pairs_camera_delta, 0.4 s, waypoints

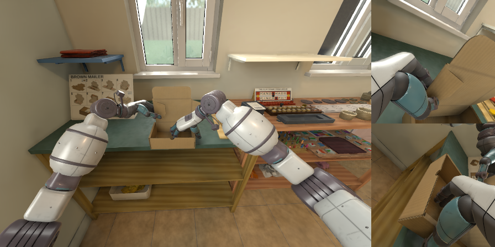R 9 69 676, 6 61 79, -100 3 6, 107, tips 20 -4 154, 27 125 155, 6 121 155. L -142 -43 685, 85 42 31, 4 53 -84, 2, tips 21 -48 150, 29 -69 152, 6 -71 152. Base. Head -3 33. Camera 445, 0 -85 -53

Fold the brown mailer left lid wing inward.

R: position x=+0 y=+19 z=+18 rotation rx=-0.6 ry=+4.0 rz=-4.3 grip=-6 thumb thumb_x=+1 thumb_y=-2 thumb_z=-1 index index_x=+3 index_y=-4 index_z=+1 middle middle_x=+0 middle_y=+1 middle_z=+0 | L: position x=-6 y=+6 z=-3 rotation rx=-0.2 ry=+0.2 rz=+0.1 grip=+3 thumb thumb_x=+0 thumb_y=+1 thumb_z=+0 index index_x=+0 index_y=-2 index_z=-1 middle middle_x=+0 middle_y=-1 middle_z=+0 | base forward=+1 left=+0 turn_left=+0.0 | head pan=+0.1 tilt=+0.2
